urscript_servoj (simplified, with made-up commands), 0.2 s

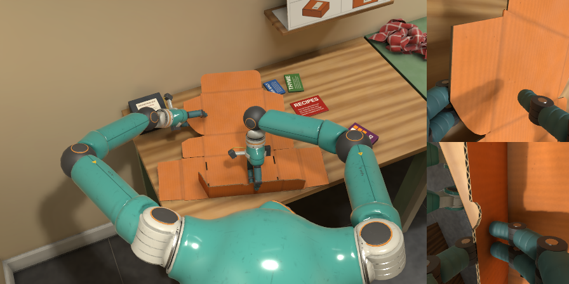R joints 92 20 -80 70 100 -90 54, 422 25 56, -31 -6 -95, 93 20 -31, 0, tips 0 -16 145, 12 -1 144, -12 -1 144. L joints 71 69 -76 84 123 -19 98, 641 233 107, 59 -56 -57, -14 -77 62, 41, tips 0 29 145, 12 -29 147, -12 -29 147. Torso joints 472. Base. Camera -506 47 1364, 64 7 -77, 9 -100 -2
right: servoj([1.5996, 0.3562, -1.4011, 1.2133, 1.7504, -1.5676, 0.9491])
right: rq_move(255)
right: set_thumb([0.000, -0.016, 0.145])
right: set_index([0.012, -0.001, 0.144])
right: set_middle([-0.012, -0.001, 0.144])
left: servoj([1.2475, 1.1996, -1.3307, 1.4584, 2.1483, -0.3244, 1.7099])
left: rq_move(173)
left: set_thumb([0.000, 0.029, 0.145])
left: set_index([0.012, -0.029, 0.147])
left: set_middle([-0.012, -0.029, 0.147])
set_torso([0.472])
set_base([0.000, 0.000, 0.0000])

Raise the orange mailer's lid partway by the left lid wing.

right: servoj([1.5964, 0.3449, -1.4043, 1.1933, 1.7515, -1.5680, 0.9383])
right: set_thumb([0.000, 0.007, 0.134])
right: set_index([0.012, -0.013, 0.138])
right: set_middle([-0.012, -0.012, 0.138])
left: servoj([1.2278, 1.2556, -1.2878, 1.5517, 2.0869, -0.3365, 1.5709])
left: rq_move(176)
left: set_thumb([0.000, 0.029, 0.146])
left: set_index([0.012, -0.028, 0.146])
left: set_middle([-0.012, -0.028, 0.146])
set_base([0.000, 0.000, 0.0005])
